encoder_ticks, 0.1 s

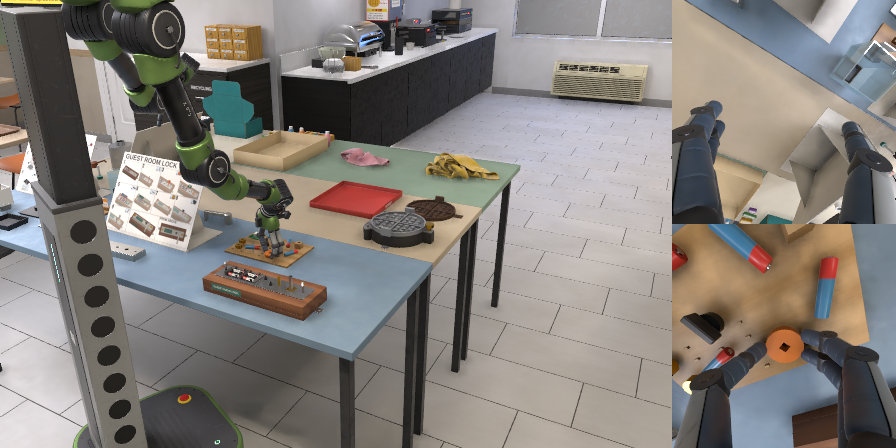R joints -21 13 53 45 -61 86, 470 0 25, 0 0 -100, 7 -100 0, 36, tips 0 -28 146, 12 26 147, -12 26 147. L joints 43 37 69 -41 -105 -97, 465 679 334, 0 0 -100, -74 67 0, 126, tips 0 75 145, 12 -74 147, -12 -74 147. Torso joints 817. Base. Camera -400 -1577 902, 54 74 -40, 80 -59 -2
1813,2199,2648,2558,1349,3024,36,0,-28,146,12,26,147,-12,26,147,2541,2471,2830,1577,854,950,126,0,75,145,12,-74,147,-12,-74,147,817,0,0,2048

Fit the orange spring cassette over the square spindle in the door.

1813,2199,2647,2558,1349,3024,20,0,-17,143,12,19,145,-12,19,145,2541,2471,2830,1577,854,950,126,0,75,145,12,-74,147,-12,-74,147,817,0,0,2048
